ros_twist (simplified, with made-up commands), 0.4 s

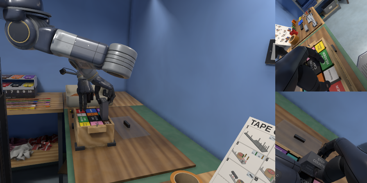R 369 -33 204, 5 7 -100, 100 2 5, 25, tips 15 25 124, 24 66 125, 7 65 126, -10 42 56, -22 42 51. L 270 36 160, 1 -1 -100, -2 100 -1, 48, tips 15 -15 125, 23 -79 126, 6 -78 125, -10 -40 66, -22 -39 60. Base. Camera 172 -905 462, 38 90 -22, 92 -38 8

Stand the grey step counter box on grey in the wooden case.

right_twist: {linear: {x: 0.007, y: 0.003, z: -0.059}, angular: {x: 0.00, y: 0.00, z: 0.00}}
right_gripper: {position: 0.010}
right_thumb: {thumb_x: 0.000, thumb_y: 0.000, thumb_z: 0.000}
right_index: {index_x: 0.000, index_y: 0.000, index_z: 0.000}
right_middle: {middle_x: 0.000, middle_y: 0.000, middle_z: 0.000}
right_ring: {ring_x: 0.000, ring_y: 0.000, ring_z: 0.000}
right_little: {little_x: 0.000, little_y: 0.000, little_z: 0.000}
left_twist: {linear: {x: 0.000, y: 0.000, z: 0.000}, angular: {x: 0.00, y: 0.00, z: 0.00}}
left_gripper: {position: 0.048}
left_thumb: {thumb_x: 0.000, thumb_y: 0.000, thumb_z: 0.000}
left_index: {index_x: 0.000, index_y: 0.000, index_z: 0.000}
left_middle: {middle_x: 0.000, middle_y: 0.000, middle_z: 0.000}
left_ring: {ring_x: 0.000, ring_y: 0.000, ring_z: 0.000}
left_little: {little_x: 0.000, little_y: 0.000, little_z: 0.000}
cmd_vel: {linear: {x: 0.000, y: 0.000}, angular: {z: 0.000}}
